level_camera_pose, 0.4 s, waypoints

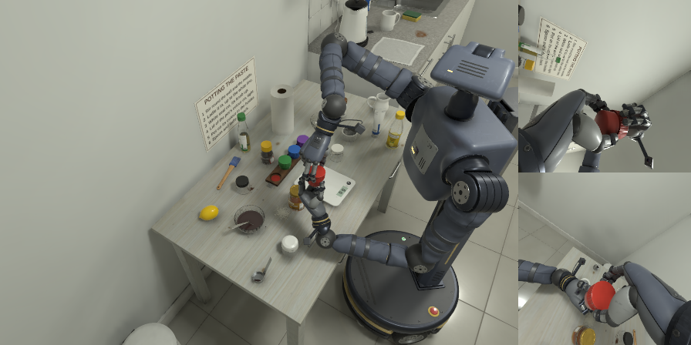R 125 878 802, 0 100 1, -63 1 -78, 50, tips 12 14 124, 24 78 125, 7 79 125, -10 41 57, -22 41 52. L 120 912 802, 26 -93 27, 72 0 -69, 42, tips 18 -17 124, 24 -74 125, 6 -74 126, -10 -43 56, -22 -42 51. Base. Camera 1957, -5 73 68, 100 7 0
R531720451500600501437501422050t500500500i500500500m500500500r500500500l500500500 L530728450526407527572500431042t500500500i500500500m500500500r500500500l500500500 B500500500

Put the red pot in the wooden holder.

R531720450500600501407501464035t507536491i498482497m499481495 L530728450526407527572501431027t499465490i498518495m500517494l501500501
